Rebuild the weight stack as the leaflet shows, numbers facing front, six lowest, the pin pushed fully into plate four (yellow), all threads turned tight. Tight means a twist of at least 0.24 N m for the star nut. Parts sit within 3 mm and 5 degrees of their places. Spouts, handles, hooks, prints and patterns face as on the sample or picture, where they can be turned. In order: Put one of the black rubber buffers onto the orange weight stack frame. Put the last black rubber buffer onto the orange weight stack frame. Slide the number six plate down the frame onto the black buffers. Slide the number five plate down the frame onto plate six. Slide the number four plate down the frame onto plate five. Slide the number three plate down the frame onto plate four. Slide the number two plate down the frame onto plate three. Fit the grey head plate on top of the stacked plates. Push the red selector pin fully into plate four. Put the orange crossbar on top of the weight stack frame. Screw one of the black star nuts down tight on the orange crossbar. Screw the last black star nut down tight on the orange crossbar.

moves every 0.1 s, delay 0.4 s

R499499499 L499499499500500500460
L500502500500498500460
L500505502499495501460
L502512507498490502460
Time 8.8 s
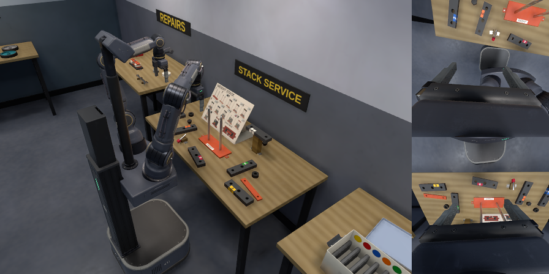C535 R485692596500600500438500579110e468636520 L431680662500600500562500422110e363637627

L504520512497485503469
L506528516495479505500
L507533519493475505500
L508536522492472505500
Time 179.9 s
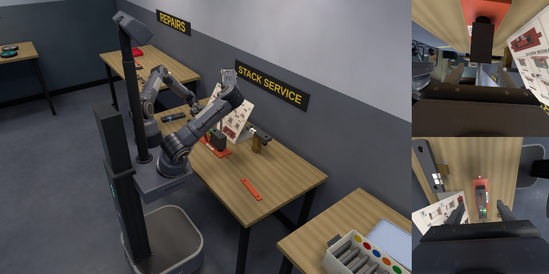C535 R531710611500600500416500445076e529645533 L499757660552544426582501558076e426674671

R505502491 L468510545510476514500
R502501496 L466511545509475514500
L464511543507476515500
L462511540505476515500
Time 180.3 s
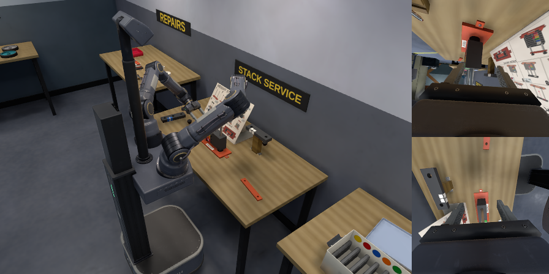C535 R542713594500600500416499445076e532644517 L490760675562558446565501576076e418666670

L461511538504476516500
L459513537504476517500
L459513535502476517500
L458514534500476516500
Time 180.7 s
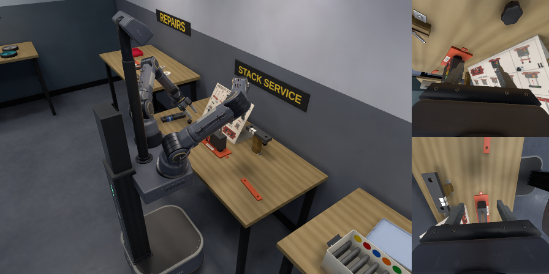C535 R544714592500600499416499445076e532644515 L476765694561575476534501594076e413659667

L458515534499476516500
R499499499 L460515532498478516500
L466513528497480514500
L473510522497484511500
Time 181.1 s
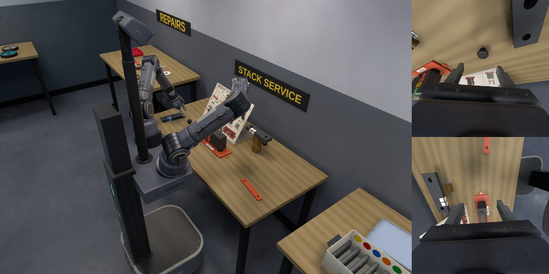C535 R544713592500600499416499445076e532644515 L459770710546589499500501600076e416656665

L481507514498489508500
L488504508499493505500
L494501503
hold
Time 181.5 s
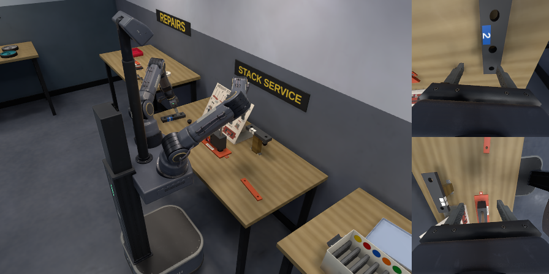C535 R544713592500600499416499445076e532644515 L441777725522597508465501594076e427663667

hold
L500506498
L500513497500499500500
L501520497
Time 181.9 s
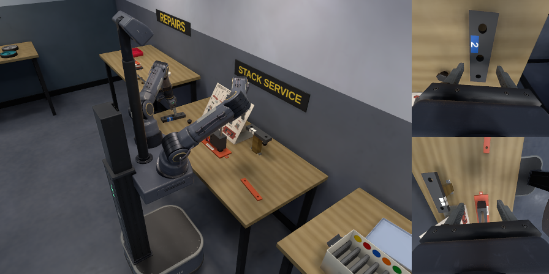C535 R544713592500600499416499445076e532644515 L437779729516598507457500590076e429666668

L502522498
L502520499
L501514499
L501506499
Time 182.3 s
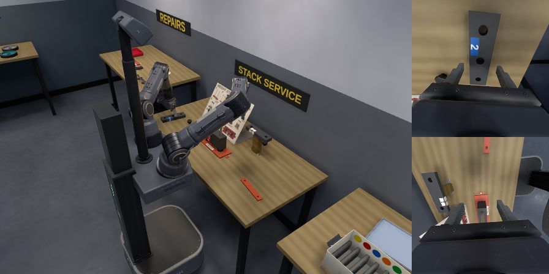C535 R544713592500600499416499445076e532644515 L437783728516599507456500590076e429668669

hold
hold
L499499499500500500469
hold
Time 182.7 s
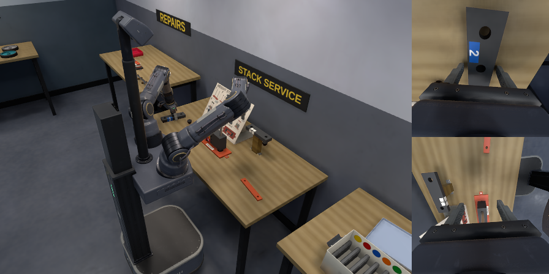C535 R544713592500600499416499445076e532644515 L437791728516599507456500590076e429675670

hold
hold
L500498499
hold
hold
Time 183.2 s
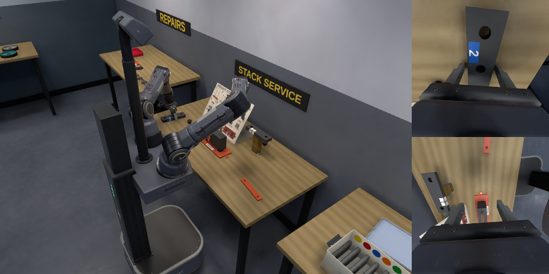C535 R544713592500600499416499445076e532644515 L437791728516598507456500590059e429675671

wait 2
L500492499
L500483498
L502468497500502500500
L507453494501504500500
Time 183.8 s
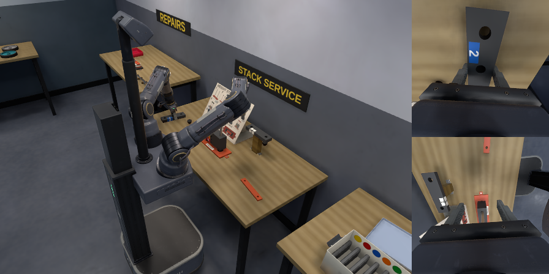C535 R544713592500600499416499445076e532644515 L437791728516598507456500590054e429675671

R500499497 L516445485501508500500
L525447478500512500500e505459482
L530450475500515500500
L530453473500516500500
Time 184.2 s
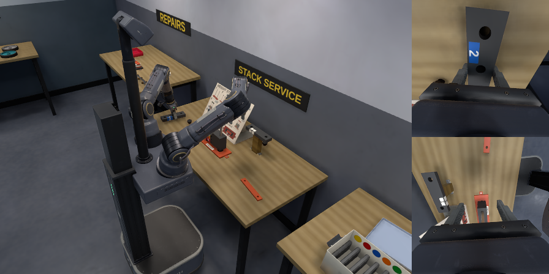C535 R544713592500600499416499445076e532643515 L438784727516599506457501590054e430667668

L530454472500516500500
L530454472500516500500
L531455472500516500500
L532454471500516500500
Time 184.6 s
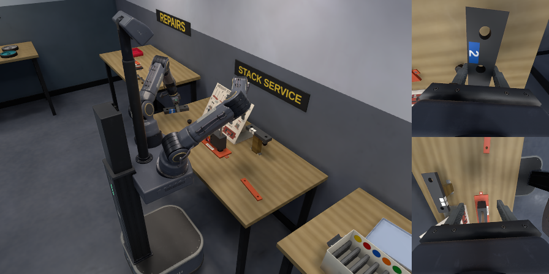C535 R544713592500600499416499445076e532643515 L447767720517599504471501596054e431654662

L532455470500516500500
L532456469500516499500
L532458468500516499500
L531459468500516500500
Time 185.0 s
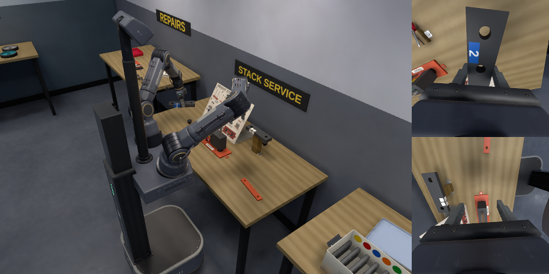C535 R544713592500600499416499445076e532643515 L460750709517599500494501600054e434640651

L533459466501516500500
L533461465501516500500
L533465463500516500500
L533467462500516500500
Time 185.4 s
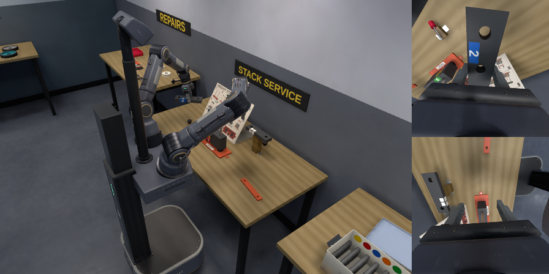C535 R544713592500600499416499445076e532643515 L473734696517598496518501598054e434631641

L533472459500516499500
L534477456500516499500
L533484453500516500500
L531488452500516501500
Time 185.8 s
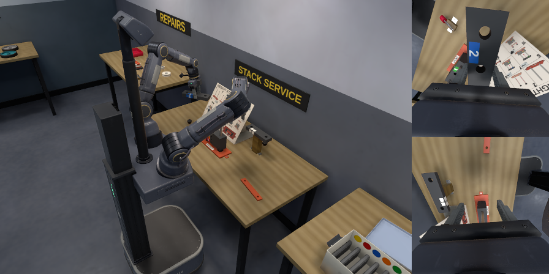C535 R544713592500600499416499445076e532643515 L489719680515599492543501590054e434624631

L528492451500516500500
L526495449500516499500
L520500452500514500500
L516502457500513500500
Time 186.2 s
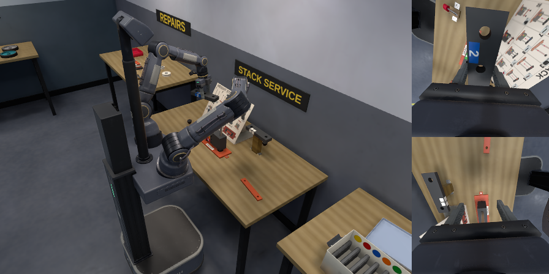C535 R544713592500600499416499445076e532643515 L501713665513598489561501579054e436622627

L509502470500509500500
L503500481500506500500
L500497492
hold
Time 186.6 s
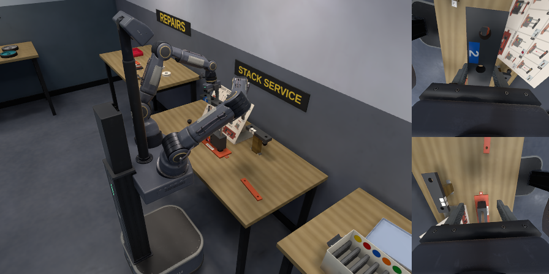C535 R544713592500600499416499445076e532643515 L513713644511598486577501564054e441622622

L499495500
hold
hold
hold
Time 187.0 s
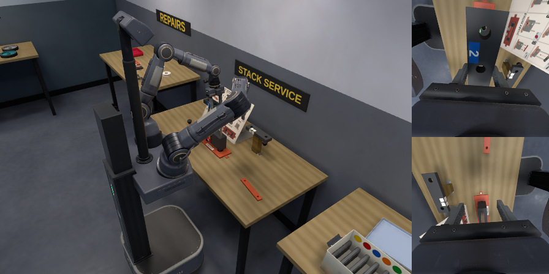C535 R544713592500600499416499445076e532643515 L516715635509598485583501555054e444622619

L498494500
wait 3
L499500500
L499506500
L498511499
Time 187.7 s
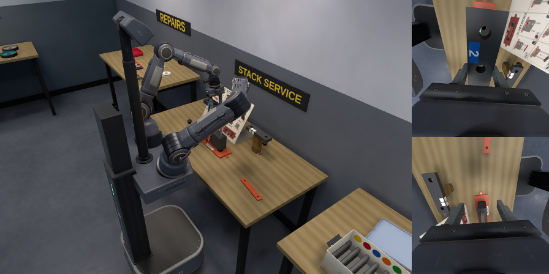C535 R544713592500600499416499445076e532643515 L516715635509598485583501556054e444622620

L498513499
L498513499
L499513500
L499516500
L499521500
